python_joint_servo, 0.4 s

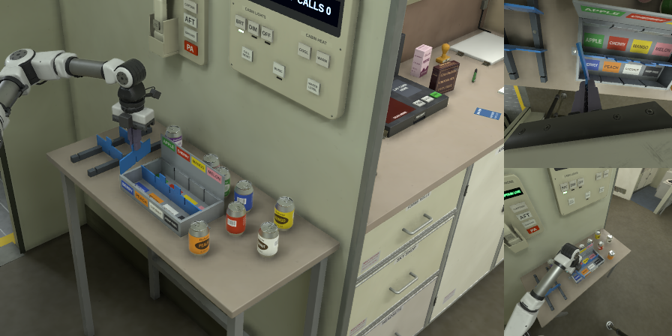R joints -55 98 76 116 77 99 89, 662 -31 154, 0 0 -100, 47 -88 0, 3. Torso joints 628. Base. Camera 5 -1488 1152, 49 67 -56, 82 -57 4
arm.servo_j([-0.956, 1.702, 1.329, 2.029, 1.341, 1.727, 1.548])
arm.gripper.move(0.003)
torso.move(0.628)
base.move(0.000, 0.000, 0.000)

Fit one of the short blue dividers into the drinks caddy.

arm.servo_j([-0.825, 1.672, 1.374, 1.929, 1.406, 1.714, 1.832])
arm.gripper.move(0.000)
